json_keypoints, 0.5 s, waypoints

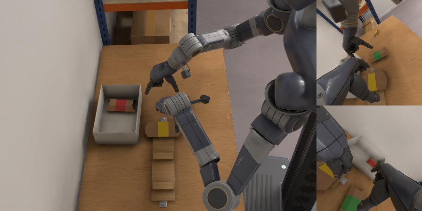R 491 -69 846, 0 0 -100, 97 24 0, 72, tips 15 -12 123, 15 106 124, 6 44 74, -10 40 66, -22 39 59. L 425 60 846, 0 1 -100, -46 89 0, 84, tips 15 3 124, 21 -96 126, 4 -96 125, -12 -97 122, -28 -97 106. Base. Camera 249 951 1993, 16 -63 -76, -98 -19 -5
{"right": {"points": [490.6, -69.0, 966.1, 446.0, -80.1, 846.1, 535.4, -57.8, 846.1], "thumb": [15.1, -12.4, 122.8], "index": [15.1, 105.6, 123.6], "middle": [6.4, 43.9, 74.5], "ring": [-9.8, 40.4, 66.0], "little": [-21.5, 39.2, 59.3]}, "left": {"points": [425.1, 59.1, 965.8, 401.4, 106.0, 846.1, 448.7, 13.5, 845.6], "thumb": [15.1, 2.8, 124.5], "index": [20.6, -96.2, 125.6], "middle": [3.8, -96.0, 125.4], "ring": [-12.3, -97.0, 121.5], "little": [-27.8, -97.2, 106.0]}, "base": [0.0, 0.0, 0.000]}

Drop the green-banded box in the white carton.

{"right": {"points": [440.5, -88.0, 942.4, 396.3, -100.1, 822.4, 484.7, -75.3, 822.5], "thumb": [15.2, -12.6, 123.4], "index": [15.0, 105.7, 124.2], "middle": [6.4, 44.0, 74.6], "ring": [-9.9, 40.3, 65.2], "little": [-21.1, 39.2, 58.9]}, "left": {"points": [425.0, 59.0, 965.9, 401.3, 105.9, 846.1, 448.7, 13.4, 845.6], "thumb": [15.2, 3.3, 124.2], "index": [20.9, -96.9, 125.4], "middle": [3.9, -95.9, 125.5], "ring": [-12.3, -97.5, 121.3], "little": [-28.0, -96.9, 106.2]}}
